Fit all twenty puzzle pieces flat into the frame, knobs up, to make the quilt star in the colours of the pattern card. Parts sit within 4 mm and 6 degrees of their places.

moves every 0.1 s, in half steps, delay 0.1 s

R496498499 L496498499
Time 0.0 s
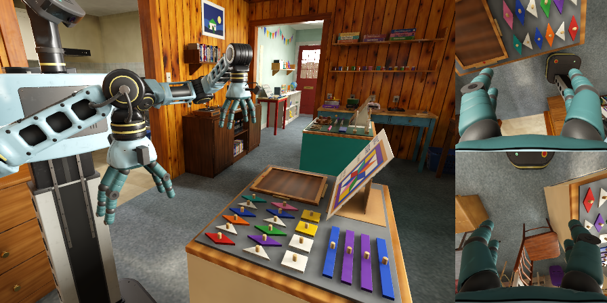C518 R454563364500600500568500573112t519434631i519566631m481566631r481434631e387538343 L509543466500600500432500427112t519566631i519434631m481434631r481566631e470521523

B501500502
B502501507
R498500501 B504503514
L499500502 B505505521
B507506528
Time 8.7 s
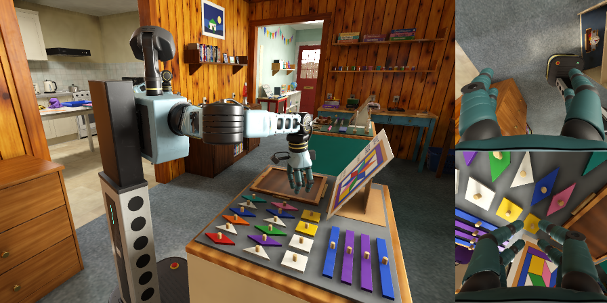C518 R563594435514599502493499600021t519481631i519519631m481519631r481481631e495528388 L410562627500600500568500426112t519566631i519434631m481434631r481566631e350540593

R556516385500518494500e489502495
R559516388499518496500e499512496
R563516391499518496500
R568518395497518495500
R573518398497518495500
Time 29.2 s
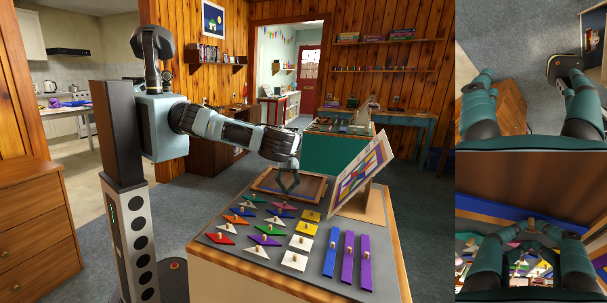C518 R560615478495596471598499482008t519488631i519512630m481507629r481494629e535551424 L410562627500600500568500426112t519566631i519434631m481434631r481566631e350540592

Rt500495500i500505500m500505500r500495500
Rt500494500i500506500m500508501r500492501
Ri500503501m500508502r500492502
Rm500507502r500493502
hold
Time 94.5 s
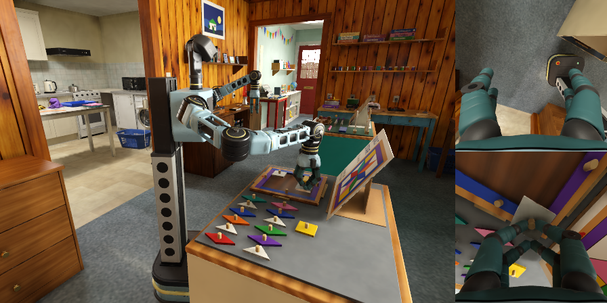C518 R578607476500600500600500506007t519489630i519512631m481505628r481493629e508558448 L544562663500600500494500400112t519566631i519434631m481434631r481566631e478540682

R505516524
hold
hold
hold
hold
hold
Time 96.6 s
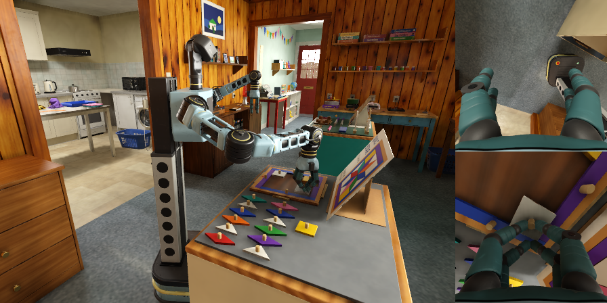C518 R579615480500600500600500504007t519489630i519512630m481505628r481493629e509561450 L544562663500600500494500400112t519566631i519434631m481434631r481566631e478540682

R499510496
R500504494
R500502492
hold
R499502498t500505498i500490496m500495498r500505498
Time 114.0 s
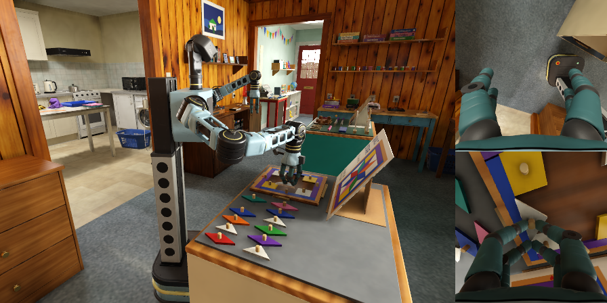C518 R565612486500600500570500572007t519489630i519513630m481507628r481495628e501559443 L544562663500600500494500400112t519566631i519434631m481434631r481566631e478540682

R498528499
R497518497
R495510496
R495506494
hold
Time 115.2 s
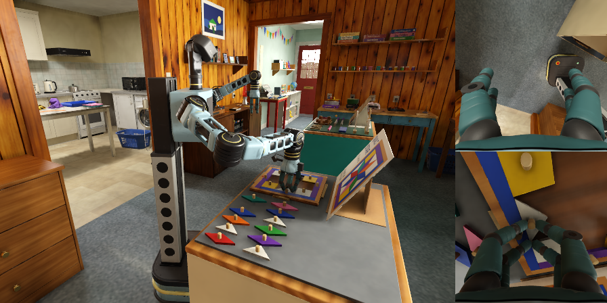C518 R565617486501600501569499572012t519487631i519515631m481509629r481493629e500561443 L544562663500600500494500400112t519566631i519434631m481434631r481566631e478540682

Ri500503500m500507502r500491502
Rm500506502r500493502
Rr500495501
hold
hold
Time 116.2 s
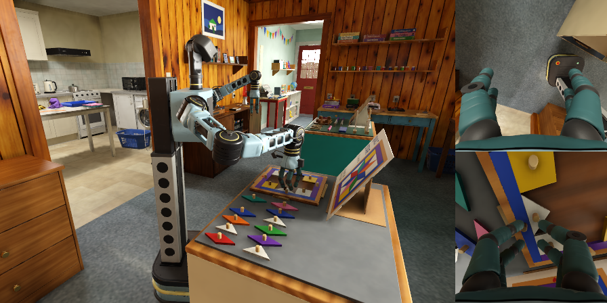C518 R563611480502600501569498572021t519482631i519519631m481518631r481482631e495557438 L544562663500600500494500400112t519566631i519434631m481434631r481566631e478540682

R458490386499500502500
R458496384
R458498384
R458500384
R458500386
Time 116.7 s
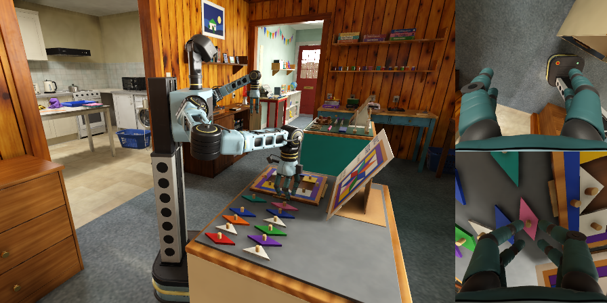C518 R553609454501600501569499573021t519482631i519519631m481518631r481482631e478549430 L544562663500600500494500400112t519566631i519434631m481434631r481566631e478540682

R461502397498500501500
R468504410
R474508430499500502500
R480510446
R488508469
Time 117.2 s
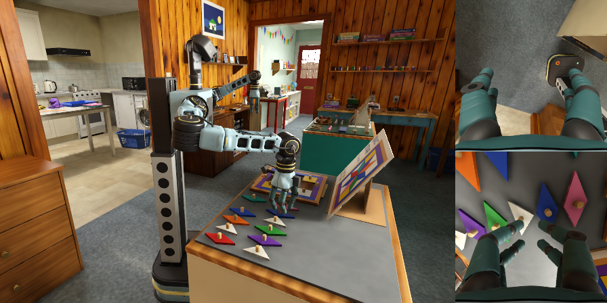C518 R545610434500600501569499573021t519482631i519519631m481518631r481482631e469543428 L544562663500600500494500400112t519566631i519434631m481434631r481566631e478540682

R493504488
hold
hold
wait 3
R499498502
hold
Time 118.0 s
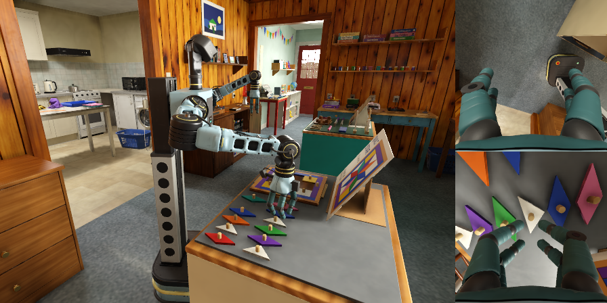C518 R544611431500600500569500573021t519482631i519519631m481518631r481482631e469543428 L544562663500600500494500400112t519566631i519434631m481434631r481566631e478540682

hold
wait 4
R498516501
R496534501498500499500t500505500i500496500m500496500r500504500
R496540501
R498534501i500496500
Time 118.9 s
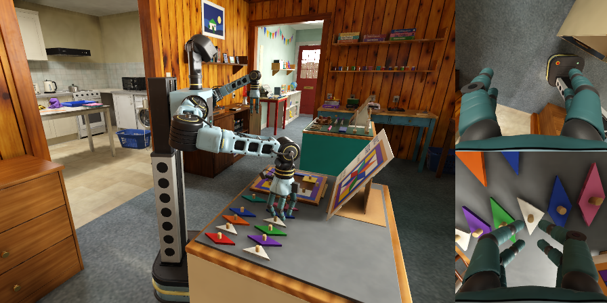C518 R544615431500600500569500573017t519484631i519517631m481517631r481483631e469544428 L544562663500600500494500400112t519566631i519434631m481434631r481566631e478540682

R498522499t500504500i500496500m500496500r500504500
Ri500496500m500496500r500504500
Rt500502499i500497499m500497499r500503499
Rt500505498i500492497m500493497r500507497
Rt500508496i500488494m500490495r500511495
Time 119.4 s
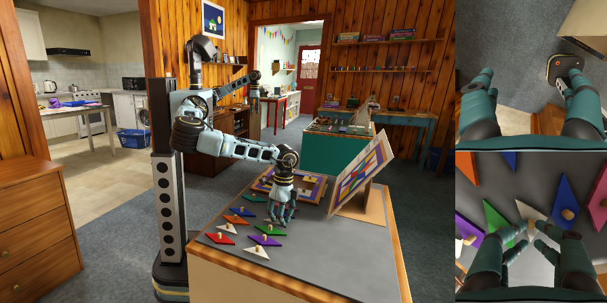C518 R544618431500600500569500573009t519488631i519513631m481511630r481488630e470545428 L544562663500600500494500400112t519566631i519434631m481434631r481566631e478540682

R499500502i500489495r500509496
Ri500488495m500493497r500506497
R498496501r500505498
R498476501t500507498m500495498
R498454508500504500500
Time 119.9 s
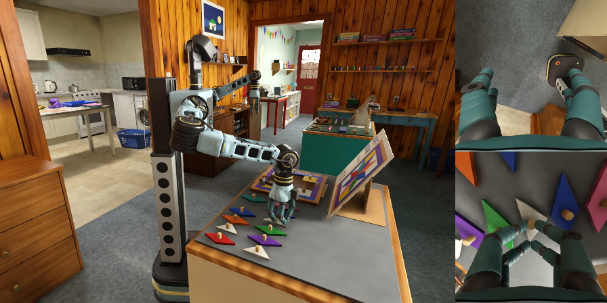C518 R544618431500600500569500573007t519489630i519512630m481506628r481494628e469544428 L544562663500600500494500400112t519566631i519434631m481434631r481566631e478540682

R500444529500516500500
R502448552500530500500
R503462570500540500500
R503476576502542501500
R503488578502542501500
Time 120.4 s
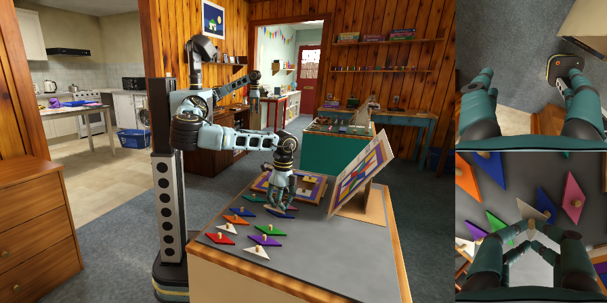C518 R545608441500600499581500558007t519489631i519512630m481506628r481494628e470544428 L544562663500600500494500400112t519566631i519434631m481434631r481566631e478540682

R503496578502542501500
R503498578502542501500
R501498577502544501500e531512507
R501498577500544500500e535516510
R500500579500544500500e537516511
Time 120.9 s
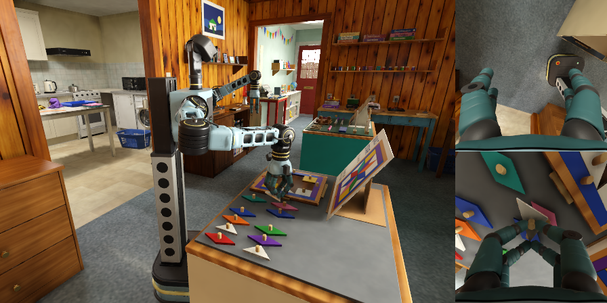C518 R546607459500600500596500527007t519489631i519512630m481506628r481494628e477547429 L544562663500600500494500400112t519566631i519434631m481434631r481566631e478540682

R500500579502542501500e538522513
R502498580502542499500
R502498580502542499500
R501498582500544500500
R500500581500544500500
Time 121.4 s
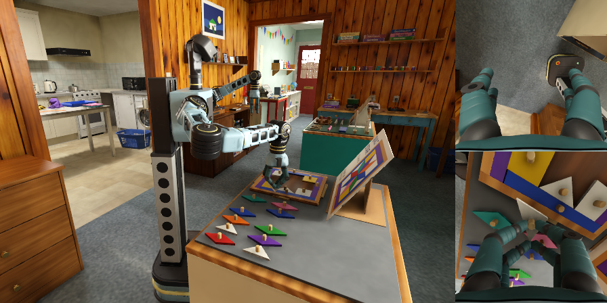C518 R547607478500600500600500493007t519489631i519512630m481506628r481494628e486553433 L544562663500600500494500400112t519566631i519434631m481434631r481566631e478540682

R501500582500544500500
R501500582502542499500
R501498584502542499500
R499500583501542498500
R499500583500544500500
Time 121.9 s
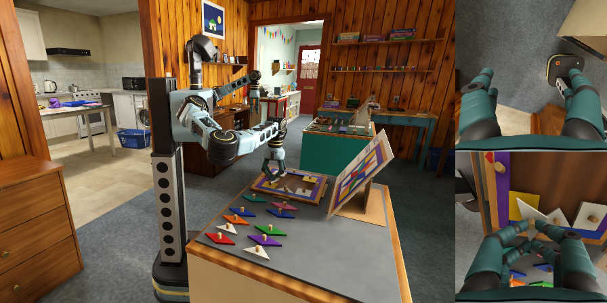C518 R548607497500600500592500460007t519489631i519512630m481506628r481494628e498560441 L544562663500600500494500400112t519566631i519434631m481434631r481566631e478540682

R501502582500542500500
R502504580502540501500
R501512563502532499500
R499518546501524498500
R500516523
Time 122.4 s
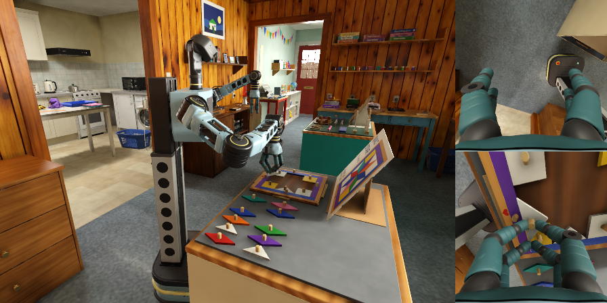C518 R549608514500600500575500434007t519489631i519512630m481506628r481494628e508566451 L544562663500600500494500400112t519566631i519434631m481434631r481566631e478540682

hold
R498500499
hold
hold
hold
hold
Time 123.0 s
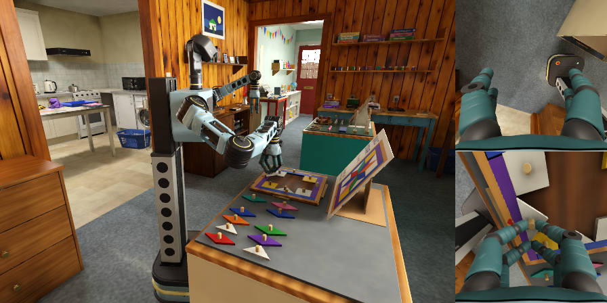C518 R549610516500600500573500432007t519489631i519512630m481506628r481494628e509566452 L544562663500600500494500400112t519566631i519434631m481434631r481566631e478540682

R499500498
hold
hold
R497500497
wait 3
R501514496503496503500
R502528494507492504500e492502491
R500534494507492504500
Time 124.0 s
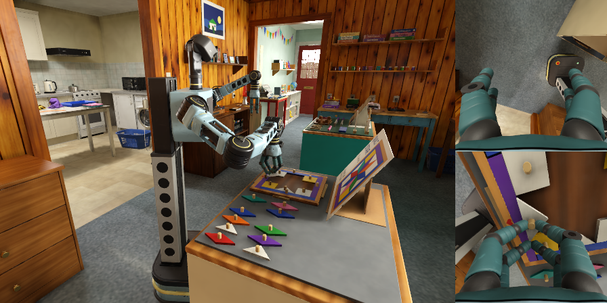C518 R549612516499600501575502433007t519489631i519512630m481506628r481494628e508567452 L544562663500600500494500400112t519566631i519434631m481434631r481566631e478540682

R499526496
R496518499
R496510501
R494506500
R493504502
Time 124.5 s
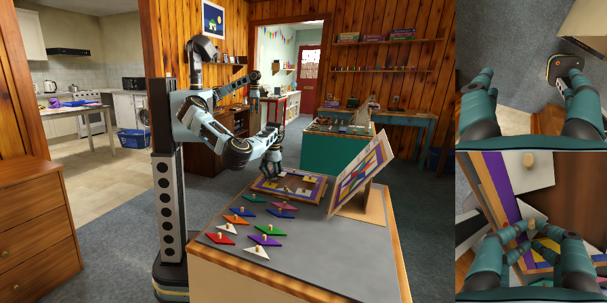C518 R549617516498600503576504435007t519489631i519512630m481506628r481494628e507568451 L544562663500600500494500400112t519566631i519434631m481434631r481566631e478540682

hold
R498502499t500506498i500492498m500496499r500504499
Rt500502499i500497499m500499499r500501499
Rt500499500i500501500m500501500r500499500
Rt500497500i500503500m500503500r500497500
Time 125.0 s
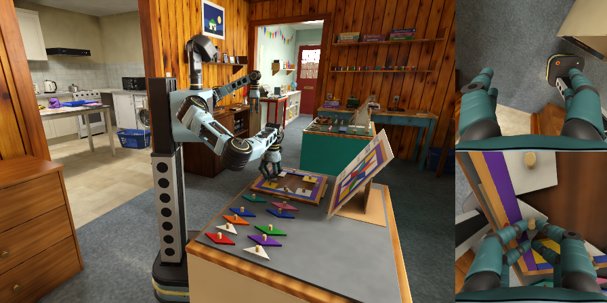C518 R549617516498600503576504435009t519488631i519513631m481507628r481493628e507568451 L544562663500600500494500400112t519566631i519434631m481434631r481566631e478540682

Rt500495500i500505500m500505500r500495500
Rm500504500
Rt500496500i500501500m500504501r500495501
Ri500501500m500505502r500495502
Rm500506502r500495502
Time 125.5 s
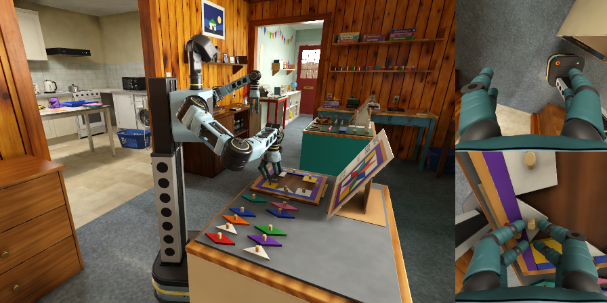C518 R549617516498600503576504435018t519483631i519517631m481512629r481487629e507568451 L544562663500600500494500400112t519566631i519434631m481434631r481566631e478540682

Rt500499500m500505502r500495502
Rm500504501
hold
hold
R495474488500504500500
R491452474500510500500r500499500
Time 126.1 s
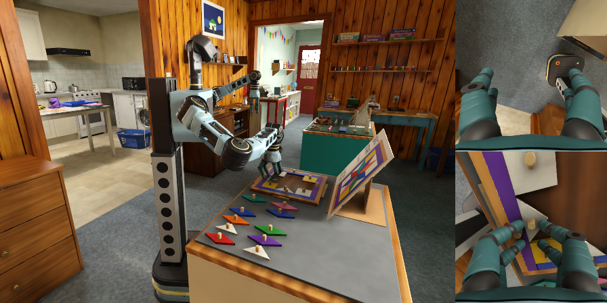C518 R549617516498600503576504435020t519482631i519518631m481518631r481482631e506568451 L544562663500600500494500400112t519566631i519434631m481434631r481566631e478540682

R481450443500522500500
R472468415500534500500
R468484395498542499500
R468494389498546499500
R468498389498546501500
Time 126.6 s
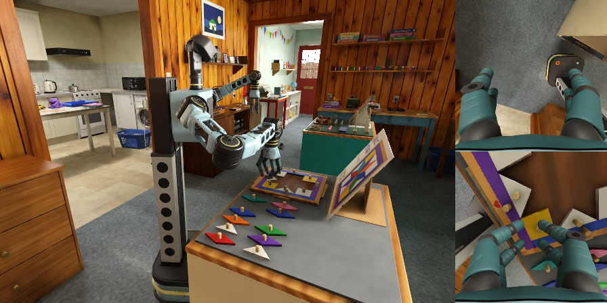C518 R544609500500600503559503419020t519482631i519518631m481518631r481482631e493561438 L544562663500600500494500400112t519566631i519434631m481434631r481566631e478540682

R467498391499546502500
R469498391499546502500
R469500391498546501500
R469500391498546501500
R471500392498546499500
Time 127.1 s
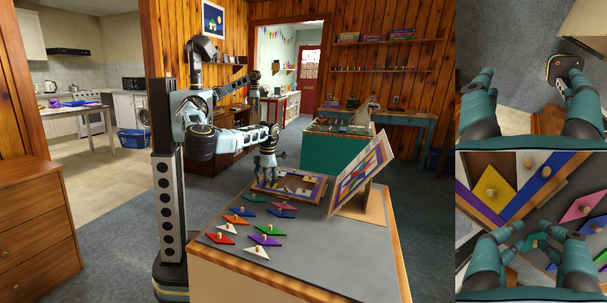C518 R536609475500600503526503403020t519482631i519518631m481518631r481481631e472547428 L544562663500600500494500400112t519566631i519434631m481434631r481566631e478540682

R471500392498546499500
R471500392498546501500
R471498392498546501500
R473498392498546501500
R473498392498546499500e459464507
